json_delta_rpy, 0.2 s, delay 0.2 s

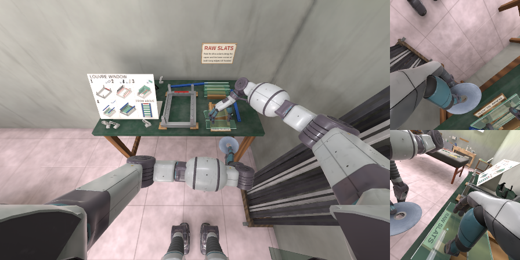R 682 -172 50, -21 0 -98, -11 99 2, 88, tips 21 2 153, 34 111 155, 10 111 153. L 479 -217 -2, 98 -15 -16, 15 -6 99, 0, tips 25 -46 154, 33 -65 154, 8 -62 152. Base. Head 0 54. Camera 111 2 728, 58 0 -81, 0 -100 0

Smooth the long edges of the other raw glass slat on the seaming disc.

{"right": {"grip": 0.72}, "left": {"position": {"x": 4.5, "y": 7.3, "z": 1.1}, "rotation": {"roll": 0.9, "pitch": 7.5, "yaw": -1.6}, "thumb": {"thumb_x": -1.9, "thumb_y": -0.2, "thumb_z": -0.1}, "index": {"index_x": -0.1, "index_y": -1.0, "index_z": 0.5}}}
